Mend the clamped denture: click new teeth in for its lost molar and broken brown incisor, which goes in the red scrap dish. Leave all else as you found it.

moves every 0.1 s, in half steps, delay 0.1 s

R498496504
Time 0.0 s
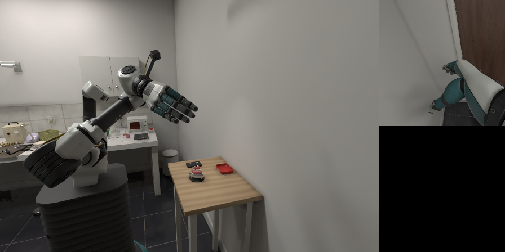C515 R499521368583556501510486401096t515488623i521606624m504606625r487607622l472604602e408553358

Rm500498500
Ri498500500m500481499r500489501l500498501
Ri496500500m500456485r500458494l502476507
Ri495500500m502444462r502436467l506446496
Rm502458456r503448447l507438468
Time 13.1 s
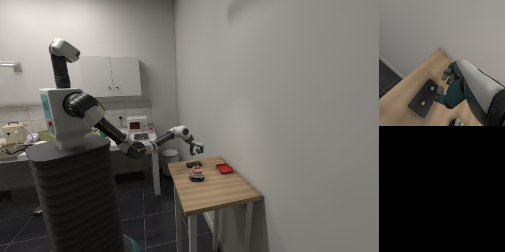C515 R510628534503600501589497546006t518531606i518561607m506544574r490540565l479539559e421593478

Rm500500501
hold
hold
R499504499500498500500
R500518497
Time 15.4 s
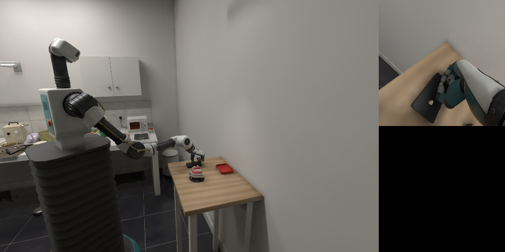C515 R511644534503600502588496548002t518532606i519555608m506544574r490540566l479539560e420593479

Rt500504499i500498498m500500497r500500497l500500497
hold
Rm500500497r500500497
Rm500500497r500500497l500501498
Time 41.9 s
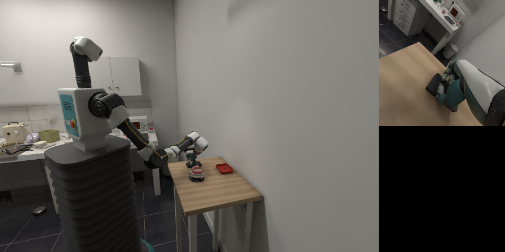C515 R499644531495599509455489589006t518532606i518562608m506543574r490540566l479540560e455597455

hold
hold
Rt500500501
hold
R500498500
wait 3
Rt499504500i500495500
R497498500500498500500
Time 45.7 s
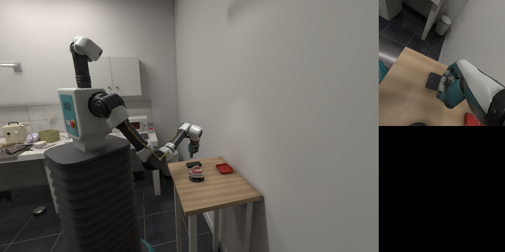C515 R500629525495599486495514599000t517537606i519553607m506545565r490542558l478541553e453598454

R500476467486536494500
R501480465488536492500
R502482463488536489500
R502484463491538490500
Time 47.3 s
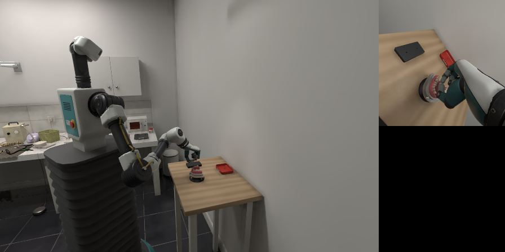C515 R503622493510599491583496555000t517537606i519553607m506545565r490542558l478541553e442594416

R499512469527516492500
R498514480522510494500
R499510493513504496500
R499504501
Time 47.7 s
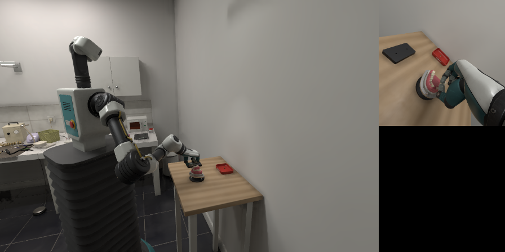C515 R503625487517598508587482545000t517537606i519553607m506545565r490542558l478541553e446576396

hold
hold
hold
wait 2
R500498506
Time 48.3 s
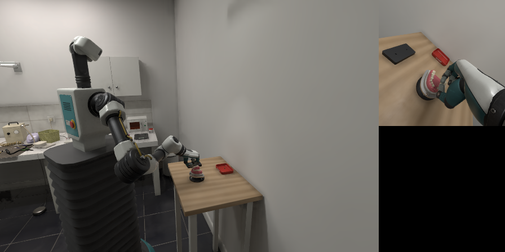C515 R503625487516598508587482545000t517537606i519553607m506545565r490542558l478541553e446576396

R500500506
R500500506
hold
hold
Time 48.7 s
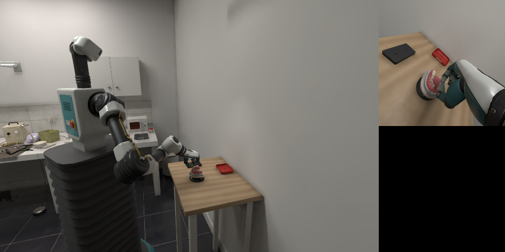C515 R503626487516598508587482545000t517537606i519553607m506545565r490542558l478541553e445577397

hold
R500508503
R500518503
R500522503
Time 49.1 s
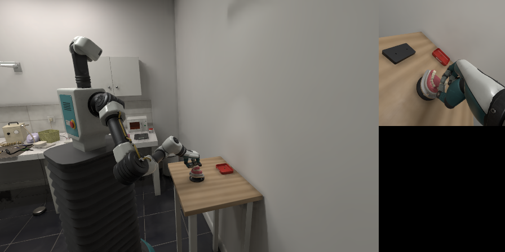C515 R504627487516598508588482545000t517537606i519553607m506545565r490542558l478541553e444578397

R498520504
R500516503
R498512504
R500508503
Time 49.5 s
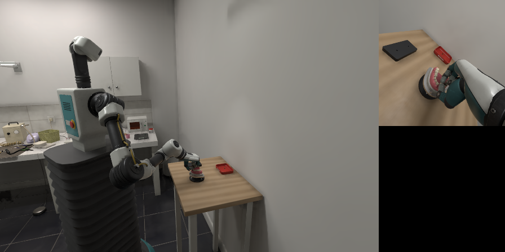C515 R504631487517598508587482545000t517537606i519553607m506545565r490542558l478541553e438585400

R499506501
hold
hold
R500502503
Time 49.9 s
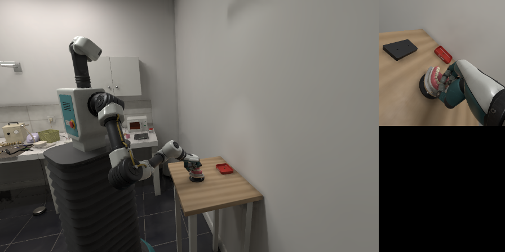C515 R503632487517598508587481545000t517537606i519553607m506545565r490542558l478541553e438585400

hold
hold
hold
R500500503
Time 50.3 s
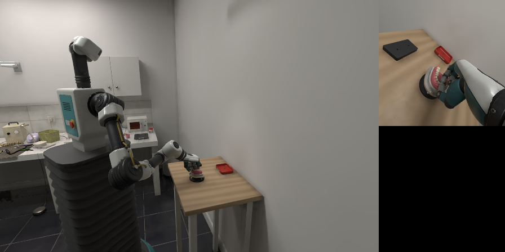C515 R503632487517598508587481545000t517537606i519553607m506545565r490542558l478541553e438585400

R499496501
hold
R500496503
R500494506
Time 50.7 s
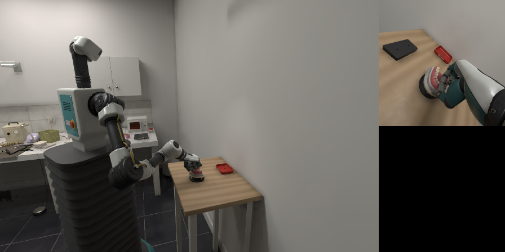C515 R504632487516598508587482545000t517537606i519553607m506545565r490542558l478541553e438585400

R498494507
hold
hold
R500500503
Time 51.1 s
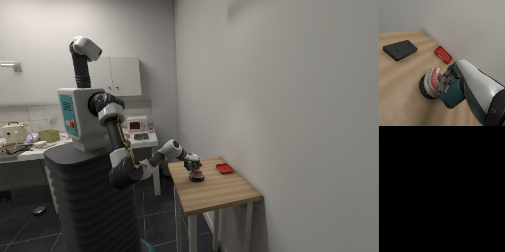C515 R503631488516598508587482545000t517537606i519553607m506545565r490542558l478541553e438585400

hold
hold
R497500503
hold
hold
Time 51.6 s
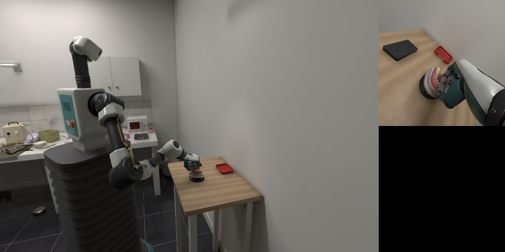C515 R503631488517598508587482545000t517537606i519553607m506545565r490542558l478541553e438586401

R500500503
R500502503
hold
Rt502503499
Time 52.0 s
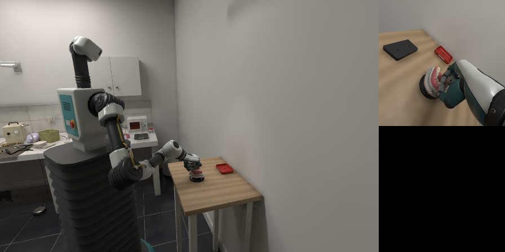C515 R503632487517598508587481545000t517537606i519553607m506545565r490542558l478541553e437586401

hold
hold
R500500503
hold
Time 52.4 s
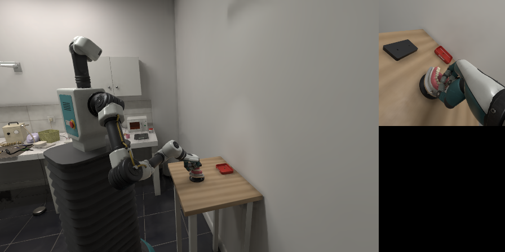C515 R503632487517598508587481545000t518537606i519553607m506545565r490542558l478541553e438586401

hold
R498498504
R501496504
R503494503
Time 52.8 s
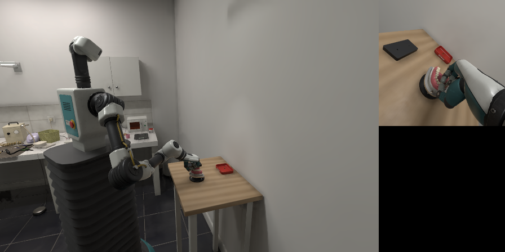C515 R503632487516598508587482545000t518537606i519553607m506545565r490542558l478541553e438585400

R501496501
R500500503
hold
R498502504
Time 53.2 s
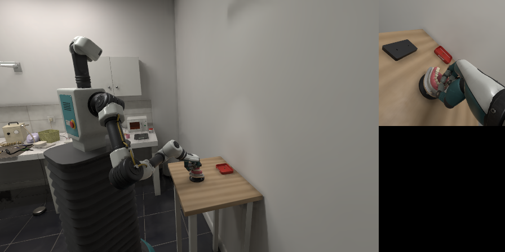C515 R504632487516598508587482545000t518537606i519553607m506545565r490542558l478541553e438585400

R500502503
hold
hold
R500500503
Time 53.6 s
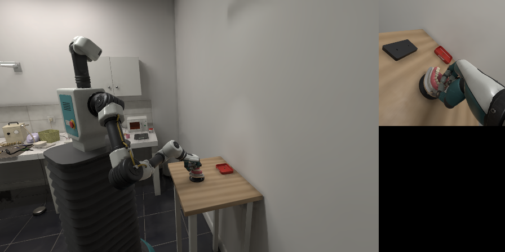C515 R504632487517598508587481545000t518537606i519553607m506545565r490542558l478541553e438585400

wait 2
R500498503
Rt500503499
hold
R499498501
R499496501
hold
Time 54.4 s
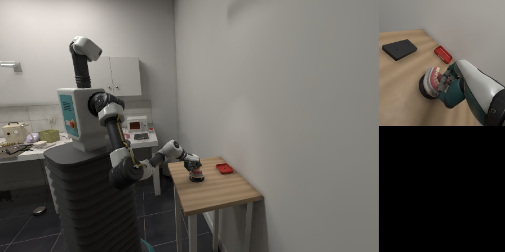C515 R504632487516598508587482545000t518537606i519553607m506545565r490542558l478541553e438585400

R499494501
R497494500
hold
hold
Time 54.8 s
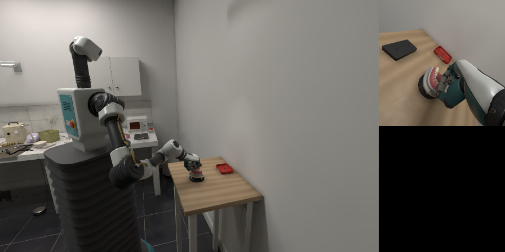C515 R504631487516598508587482545000t518537606i519553607m506545565r490542558l478541553e439583399

R498500504
hold
R500500503
hold
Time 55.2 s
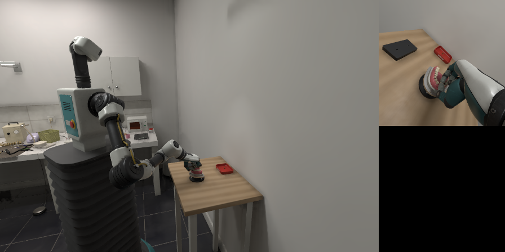C515 R504631487517598508587482545000t518537606i519553607m506545565r490542558l478541553e439584399

R499500501
hold
R500500503
R500500503
R498500504
R498500504
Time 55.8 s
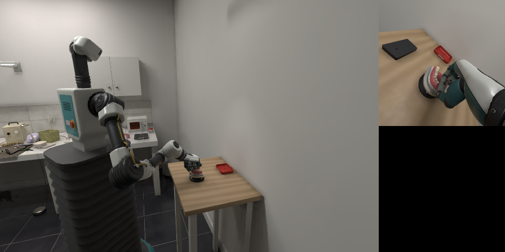C515 R504632487516598508587482545000t518537606i519553607m506545565r490542558l478541553e439584399

hold
R500500503
hold
R499502501
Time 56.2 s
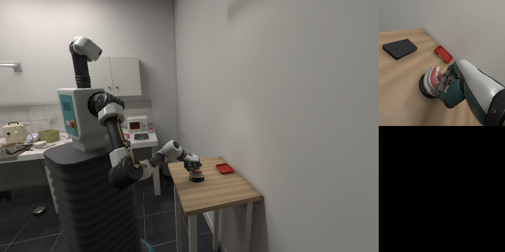C515 R504632487516598508587482545000t518537606i519553607m506545565r490542558l478541553e438585400

hold
R500502503
R500502503
Rt500503499i501496498
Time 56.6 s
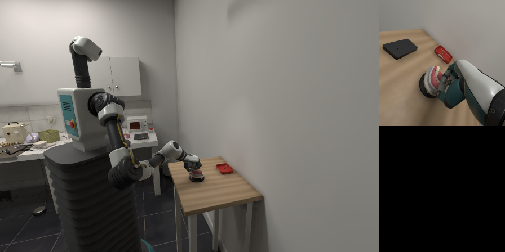C515 R503632487517598508587481545000t518537606i519553607m506545565r490542558l478541553e438585400

R500500503
hold
hold
R500498503
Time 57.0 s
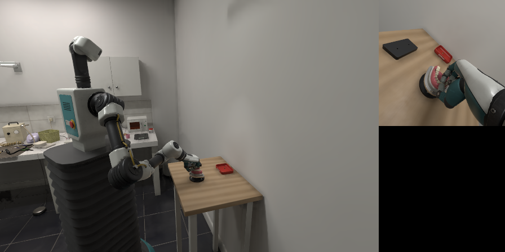C515 R503632487517598508587482545000t518537606i519553607m506545565r490542558l478541553e438585400

hold
hold
hold
R497496503
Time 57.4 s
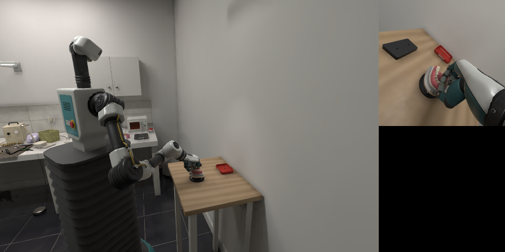C515 R503632487516598508587482545000t518537606i519553608m506545565r490542558l478541553e438585400

R500496503
R501498504
hold
R500500503
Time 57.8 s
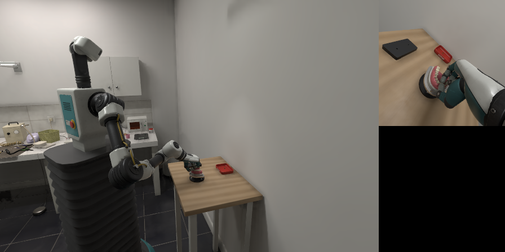C515 R504632487516598508587482545000t518537606i519553607m506545565r490542558l478541553e438585400

R500502503
R498502504
hold
hold
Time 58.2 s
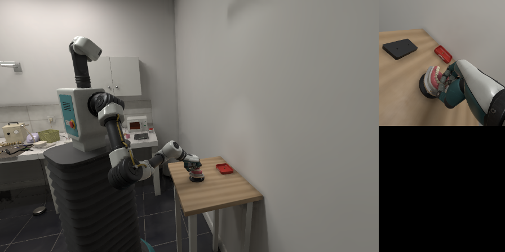C515 R503632487517598508587481545000t517537606i519553608m506545565r490542558l478541553e438585400

hold
R500500503
hold
R500498503
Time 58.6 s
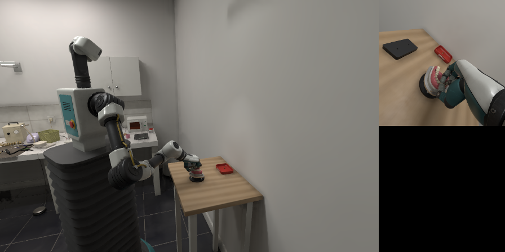C515 R503632487517598508587481545000t517537606i519553608m506545565r490542558l478541553e438585400

hold
hold
R498498504
R501496504
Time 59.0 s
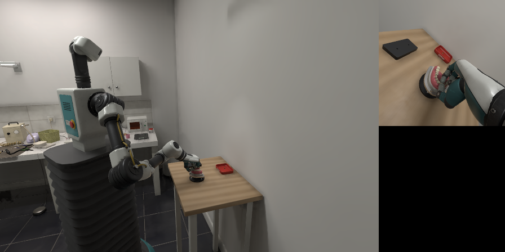C515 R503632487516598508587482545000t517537606i519553608m506545565r490542558l478541553e438585400

hold
R501498501
R500500503
R500502503
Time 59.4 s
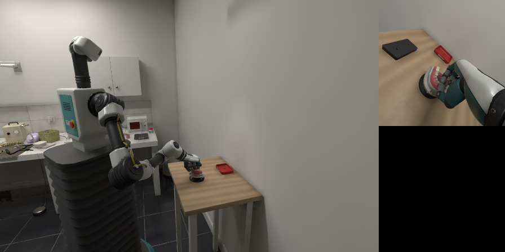C515 R504632487516598508587482545000t518536606i519552607m506544565r490542558l478541553e438584400

hold
hold
R500500503
R501496501
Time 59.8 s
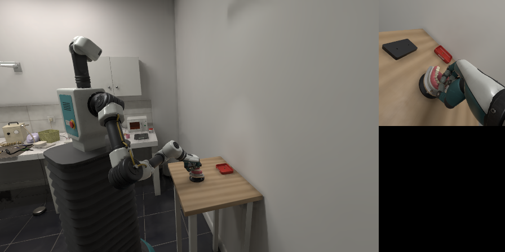C515 R504632487517598508587481545000t517537606i519552607m506544565r490542558l478541553e438585400

R500498500
hold
hold
R500502503
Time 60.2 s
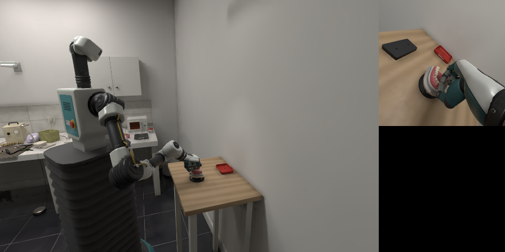C515 R504632487517598508587481545000t518536606i519552607m506544565r490542558l478541553e439584399

R499502501
R496498501
R499496501
hold
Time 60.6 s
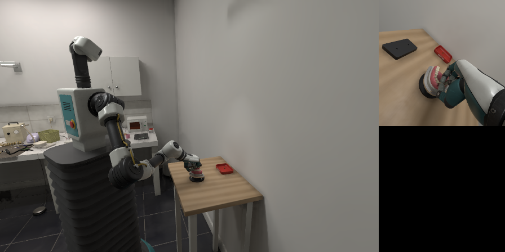C515 R504632487516598508587482545000t518537606i519553608m506545565r490542558l478541553e439584399

R499500501
hold
R500502503
R499502501
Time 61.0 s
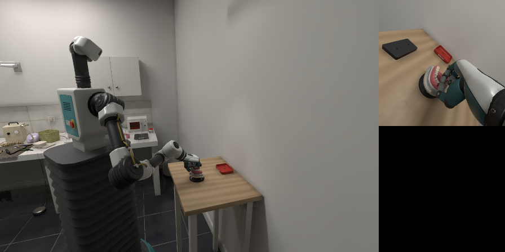C515 R504632487517598508587481545000t518537606i519553607m506545565r490542558l478541553e438584399

R496498501
R497496503
R498498504
hold
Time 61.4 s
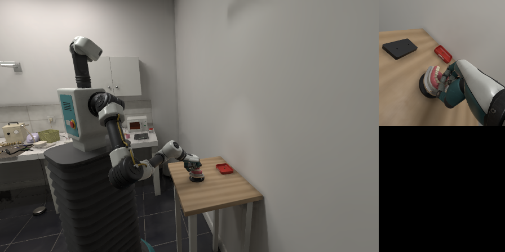C515 R504632487516598508588482545000t518537606i519553608m506545565r490542558l478541553e438584400

R498500504t500501499i500497498m500500501l501500501
Rr500500501
R500502503m500499502
Rr500500502l500499501
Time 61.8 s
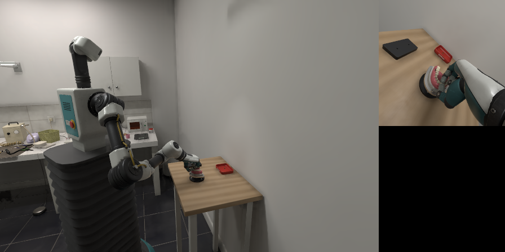C515 R503632487517598508587482545000t517537606i519553607m506544566r490542559l479541553e438585400

hold
hold
hold
R499500501t501503500
Rm500501500r500500499l500501500
